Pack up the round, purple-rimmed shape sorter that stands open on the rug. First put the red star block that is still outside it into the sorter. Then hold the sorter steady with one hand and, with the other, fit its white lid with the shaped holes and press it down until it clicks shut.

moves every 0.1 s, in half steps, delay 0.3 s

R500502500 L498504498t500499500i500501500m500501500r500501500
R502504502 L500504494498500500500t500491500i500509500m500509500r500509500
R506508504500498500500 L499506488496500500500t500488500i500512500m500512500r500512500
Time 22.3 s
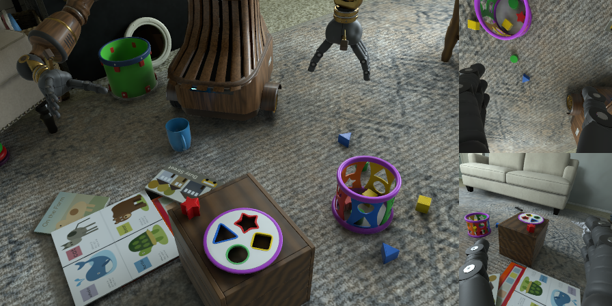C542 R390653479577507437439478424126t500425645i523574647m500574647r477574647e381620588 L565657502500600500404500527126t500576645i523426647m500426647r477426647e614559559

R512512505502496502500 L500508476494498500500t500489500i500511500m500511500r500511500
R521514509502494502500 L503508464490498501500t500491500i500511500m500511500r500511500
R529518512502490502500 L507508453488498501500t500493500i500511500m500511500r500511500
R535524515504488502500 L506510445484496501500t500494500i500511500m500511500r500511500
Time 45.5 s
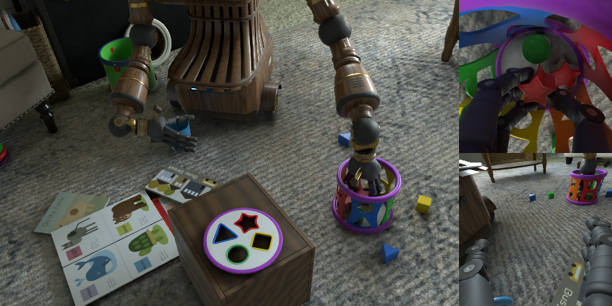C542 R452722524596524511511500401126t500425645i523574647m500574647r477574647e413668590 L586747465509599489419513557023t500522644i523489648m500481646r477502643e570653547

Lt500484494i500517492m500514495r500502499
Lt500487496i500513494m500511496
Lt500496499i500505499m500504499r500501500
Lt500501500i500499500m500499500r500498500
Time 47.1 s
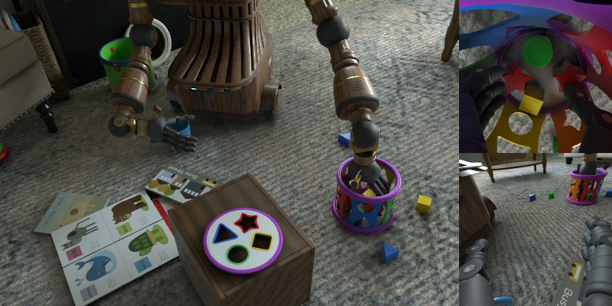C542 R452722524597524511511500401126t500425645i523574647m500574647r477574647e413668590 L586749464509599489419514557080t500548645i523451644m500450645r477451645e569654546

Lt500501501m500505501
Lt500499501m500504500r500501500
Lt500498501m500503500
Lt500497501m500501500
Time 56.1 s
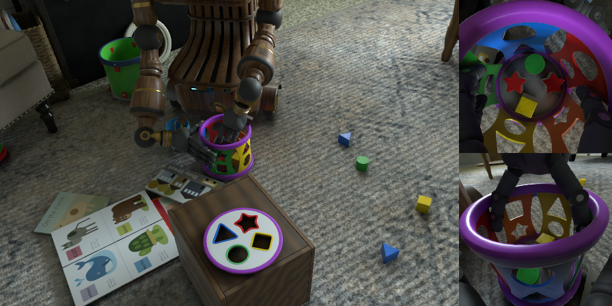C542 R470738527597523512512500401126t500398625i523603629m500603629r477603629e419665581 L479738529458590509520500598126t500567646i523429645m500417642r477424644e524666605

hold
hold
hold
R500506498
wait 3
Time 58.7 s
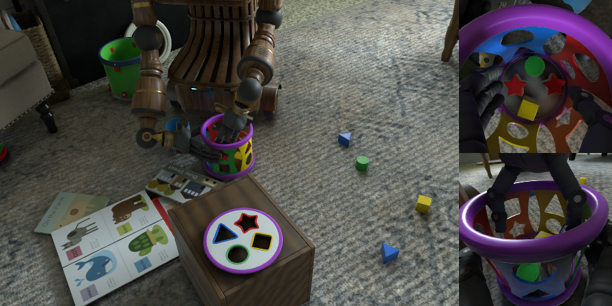C542 R470739527596524512512500401126t500418641i523582642m500577645r477577645e419665580 L479738530459591508519500598090t500555645i523448647m500447647r477447647e524666605

L530438494
L535424487
Ri500497502m500498501 L537418481
L534420469500496500500
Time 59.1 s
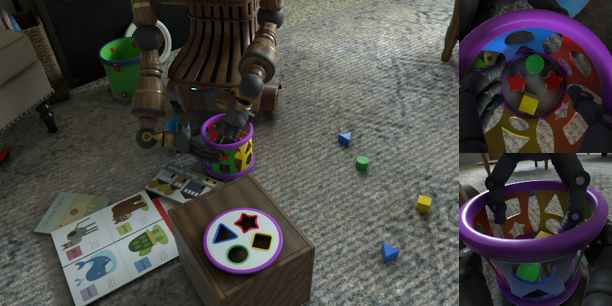C542 R470739527596524512512500401126t500418641i523582642m500577645r477577645e419665580 L481733529459591508519500598090t500555645i523448647m500447647r477447647e526665606

L525432456500488502500
L516446443500480502500
L509456435500472502500
L507460425498466502500
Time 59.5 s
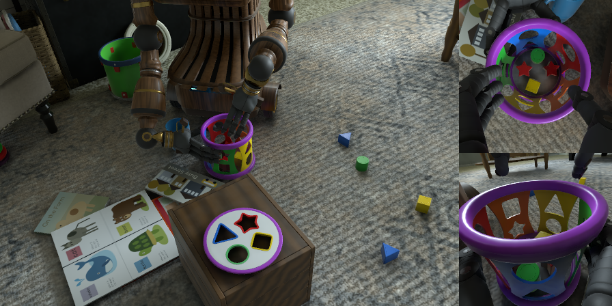C542 R470739527596524512512500401126t500418641i523582642m500577645r477577645e419665580 L489715525459591507518500598090t500555645i523448647m500447647r477447647e537666603

L504460417498466502500
L504460412498466502500
L503460410498466502500
L503460410498468502500
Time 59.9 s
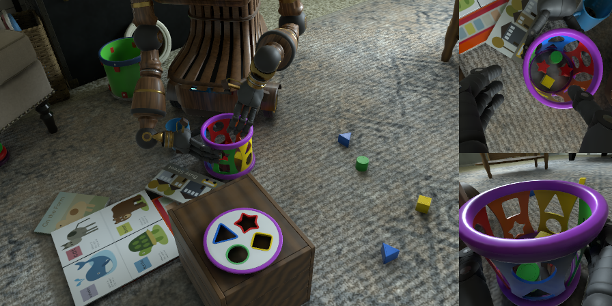C542 R470739527596524512512500401126t500418641i523583642m500577645r477577645e419665580 L492704511457590498498501600090t500555645i523448647m500447647r477447647e544667592

L503464408498470502500
L503468408498468502500
L504474412498468502500
Rt500507503i500497501r500495502 L504480413498468500500
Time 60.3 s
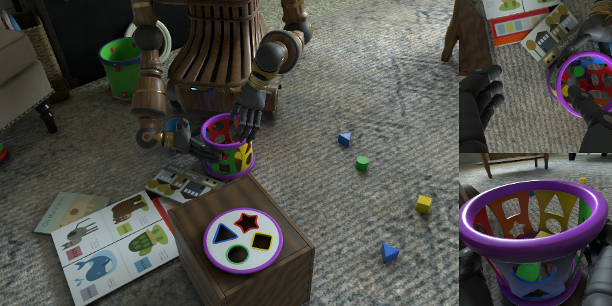C542 R470739527596524512512500401126t500418641i523583642m500577645r477577645e419665580 L493696493457590488476501597090t500555645i523448647m500447647r477447647e546668576

L504486417498466500500
L502490416498464502500
L503492408498464502500
L503490404498466500500
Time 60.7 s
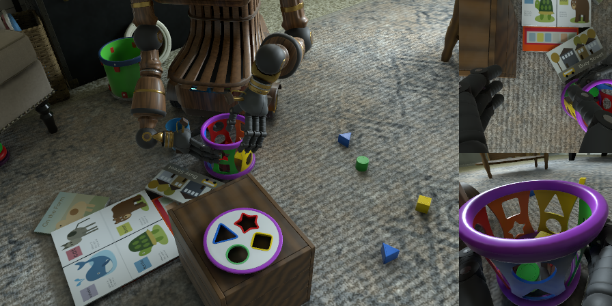C542 R470739527596524512512500401126t500418641i523582642m500577645r477577645e419665580 L494689471461589476451501587090t500555645i523448647m500447647r477447647e543667561

L503490402496466500500
L503490402496466502500
L503490402498466502500
L503490402498464500500
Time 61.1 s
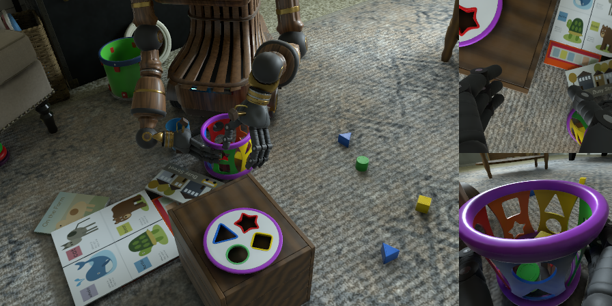C542 R470739527596524512512500401126t500419641i523582642m500577645r477577645e419665580 L495686450467588466430501571090t500555645i523447647m500447647r477447647e537664548

L503490402496464500500
L503492408496468500500
L502492418498472500500
Rr500494503 L501494436498478500500
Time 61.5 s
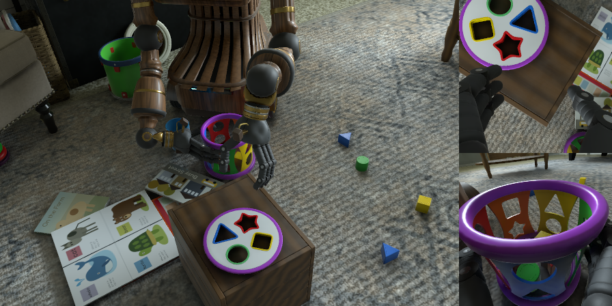C542 R470739527596524512512500401126t500419641i523582642m500577645r477577645e419665580 L496684428476588458413500550090t500555645i523447647m500447647r477447647e530658533

L501496456498484500500
L500500474498490500500
L499500488
hold
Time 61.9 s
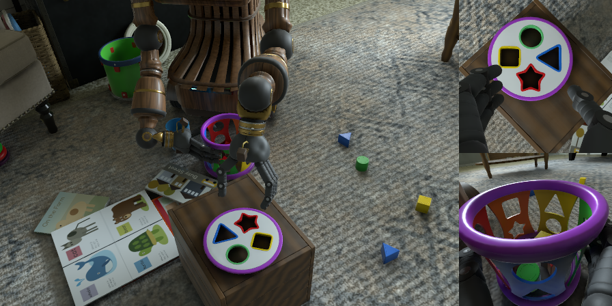C542 R470739527596524512512500401126t500419641i523582642m500577645r477577645e419665580 L497682410485587453405500531090t500555645i523447647m500447647r477447647e524649520

hold
Li500499500
Lt500503500i500492500m500497500r500492500
Lt500510501i500475497m500490501r500480498
Lt500515501i500463491m500485500r500463491
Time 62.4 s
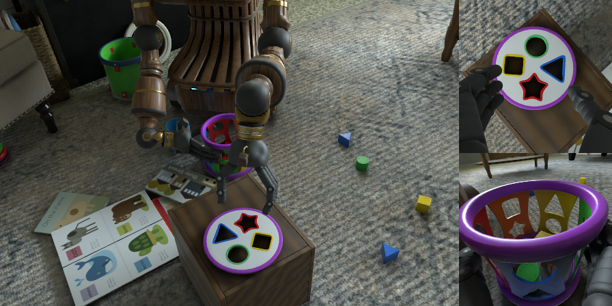C542 R470739527596524512512500401126t500419641i523582642m500577645r477577645e419665580 L497681407487587452404500526090t500555645i523447647m500447647r477447647e522646518

Lt500518500i500464487m500486500r500463486
Li500472485m500492500
Lt500505500i500484489m500493500r500486491
Lt500503499m500496499r500493495
Lt500502499r500495496
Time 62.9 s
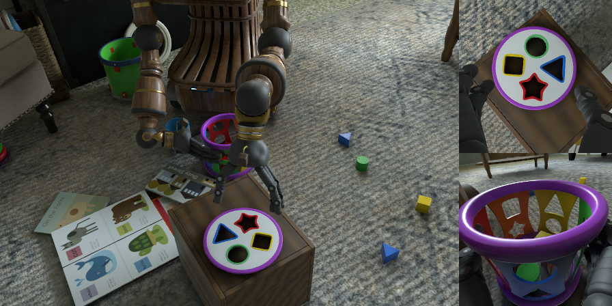C542 R470739527596524512512500401126t500419641i523582642m500577645r477577645e419665580 L497681407487587452404500526112t500565646i523419643m500435647r477421644e522646518

Lt500498499m500503500r500496497
L500506498t500489499m500512500
L500510496m500512500
L500512494t500490499m500511499
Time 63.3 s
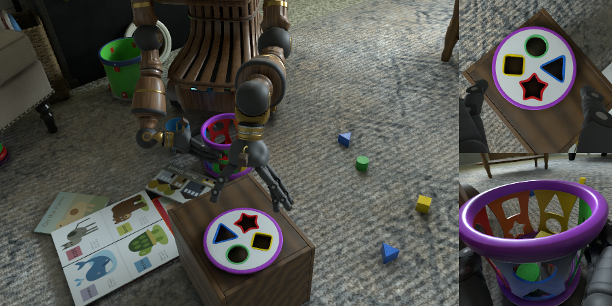C542 R470739527596524512512500401126t500419641i523582642m500577645r477577645e419665580 L497681407487587452404500526126t500574646i523398630m500427647r477401632e522646518

L497514492t500492500m500510500
L497516490t500493500m500511500
L497518490t500494500m500512500
L497522488t500494500m500511500
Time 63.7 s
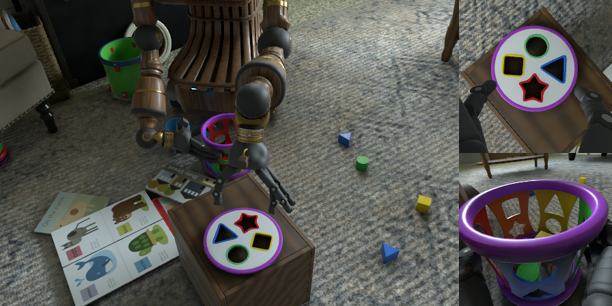C542 R470739527596524512512500401126t500419641i523582642m500577645r477577645e419665580 L497683406487587452404500526107t500564645i523398629m500439647r477397629e522646517

L497524488t500493500m500511500
L497524486t500492500m500505500
L497524486t500491500m500505500
L495524488t500491500
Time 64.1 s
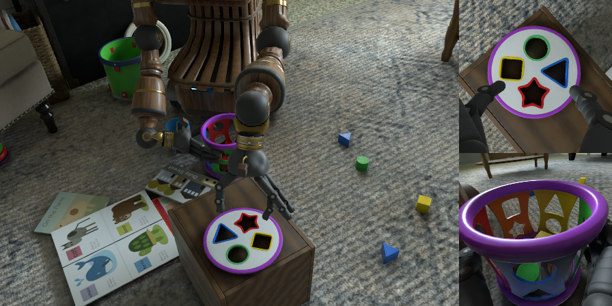C542 R470739527596524512512500401126t500419641i523582642m500577645r477577645e419665580 L497687404487587452404500526087t500557645i523398629m500452647r477397629e521644516

L495522488t500494500m500501500
L497518488t500497500i500501501m500510499r500501501
L497518490t500500499i500499500m500501500r500500499
L497516492t500498500
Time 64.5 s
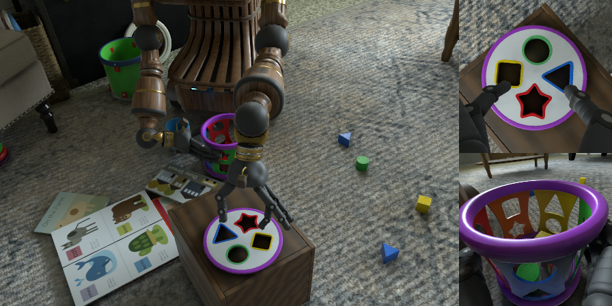C542 R470739527596524512512500401126t500419641i523582642m500577645r477577645e419665580 L496692401487587452404500526072t500548645i523398629m500459647r477397629e520642513

L498514494t500499500m500499500
L498512494t500496500m500497500r500496497
L498512494t500497500i500499499m500498500r500496496
L500510494
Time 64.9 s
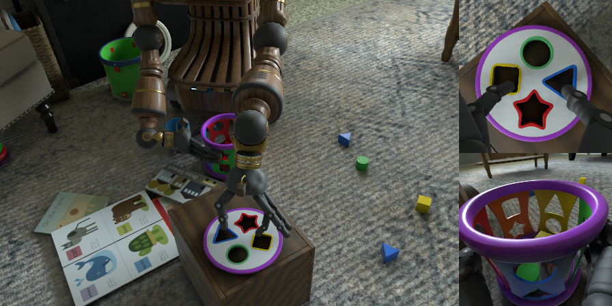C542 R470739527596524512512500401126t500419641i523582642m500577645r477577645e419665580 L495695399487587452404500526066t500546645i523397629m500462647r477399631e519639511

L500510496r500499499
L500508496
L498508494
L498510494
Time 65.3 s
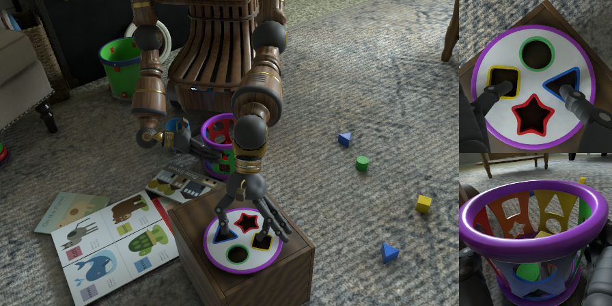C542 R470739527596524512512500401126t500419641i523582642m500577645r477577645e419665580 L495697398487587452404500526065t500543645i523399630m500460647r477398629e518637509

L498510496
L498508496
L500508496
hold
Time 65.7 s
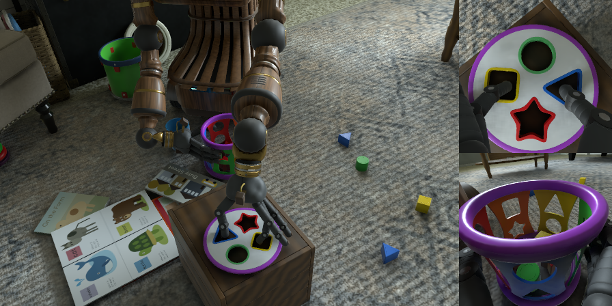C542 R470739527596524512512500401126t500419641i523582642m500577645r477577645e419665580 L495699397487587452404500526065t500543645i523399630m500460647r477397629e518635508

hold
hold
Lt500496500m500504500
Lt500488500m500512500
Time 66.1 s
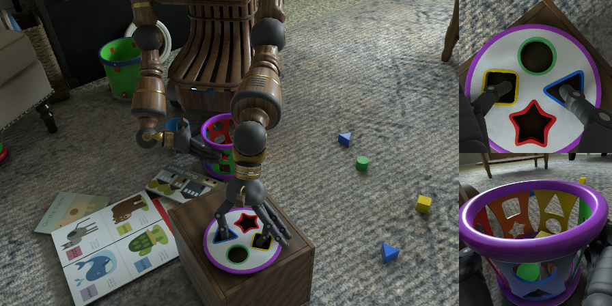C542 R470739527596524512512500401126t500419641i523582642m500577645r477577645e419665580 L495700396487587452404500526065t500543645i523399630m500460647r477397629e517634507

hold
Lt500488500m500512500
Lt500495500i500499499m500501500
Lt500496499m500507498r500502502
Lt500493498i500503502m500513497r500506505
Lt500490497i500506505m500518495
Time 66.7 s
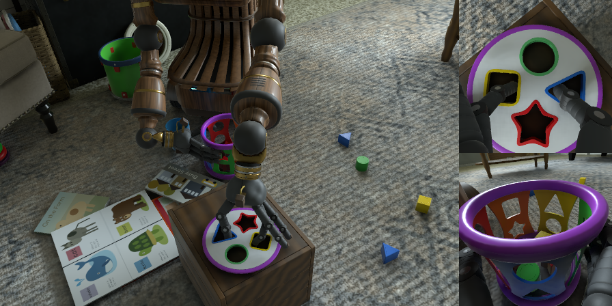C542 R470739527596524512512500401126t500419641i523582642m500577645r477577645e419665580 L495700396487587452404500526048t500534645i523399630m500469647r477397629e517634507

Li500508506m500516496r500506505
Lt500488497i500506504m500518495r500506505
L498500498i500504503r500506505
L498484500
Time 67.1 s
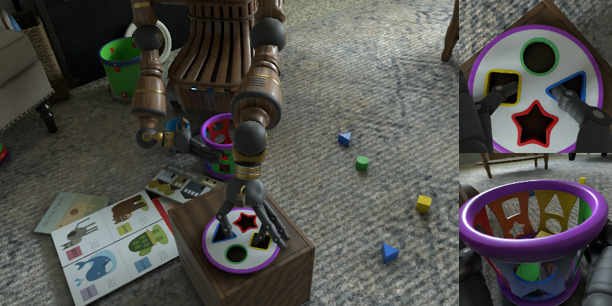C542 R470739527596524512512500401126t500419641i523582642m500577645r477577645e419665580 L495700396487587452404500526043t500532645i523405635m500471646r477402633e517634507

L500468504i500499499r500508506
L504460522500502500500
L505460542500504500500
L506476558500514500500i500503502r500507505
